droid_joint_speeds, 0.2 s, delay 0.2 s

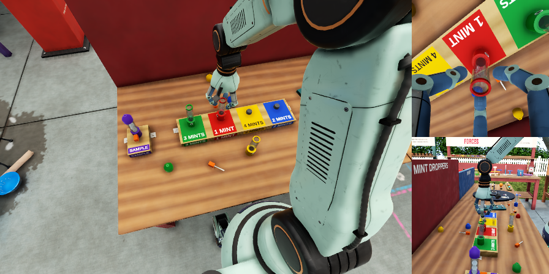R joints -4 20 110 -1 44 -21, 445 26 142, -1 -1 -100, 90 43 -1, 40, tips 0 -28 147, 24 13 146, -24 14 147. Torso joints 292. Base. Head -14 62. Camera 34 194 685, 45 -11 -88, -24 -97 0

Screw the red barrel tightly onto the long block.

[0.01, -0.01, 0.02, 0.01, -0.03, -2.18, 0.72, 0.000, 0.000, 0.000, 0.000, 0.000, 0.000, 0.000, 0.000, 0.000, 0.000, 0.000, 0.000, 0.00, 0.00, 0.00]
